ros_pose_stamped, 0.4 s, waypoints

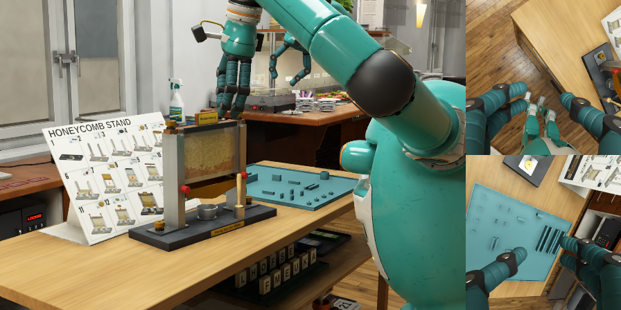R 332 -363 369, 38 -10 -92, 92 -3 38, 38, tips 0 -28 146, 12 27 146, -12 27 147. L 424 325 365, 21 -14 -97, 34 -92 21, 38, tips 0 28 145, 12 -27 146, -12 -27 147. Base. Camera 303 1374 480, 10 -98 -19, -99 -10 0
right_pose: {position: {x: 0.3318, y: -0.3635, z: 0.3689}, orientation: {x: 0.709, y: 0.676, z: 0.104, w: 0.172}}
right_gripper: {position: 0.0380}
right_thumb: {thumb_x: 0.0000, thumb_y: -0.0281, thumb_z: 0.1455}
right_index: {index_x: 0.0115, index_y: 0.0270, index_z: 0.1465}
right_middle: {middle_x: -0.0115, middle_y: 0.0270, middle_z: 0.1468}
left_pose: {position: {x: 0.4237, y: 0.3246, z: 0.3648}, orientation: {x: 0.975, y: 0.184, z: 0.092, w: 0.088}}
left_gripper: {position: 0.0379}
left_thumb: {thumb_x: 0.0000, thumb_y: 0.0281, thumb_z: 0.1453}
left_index: {index_x: 0.0115, index_y: -0.0268, index_z: 0.1462}
left_middle: {middle_x: -0.0115, middle_y: -0.0269, middle_z: 0.1467}
base: {forward: 0.0000, left: 0.0000, turn_left: 0.000}

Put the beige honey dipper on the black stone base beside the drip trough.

finished: true
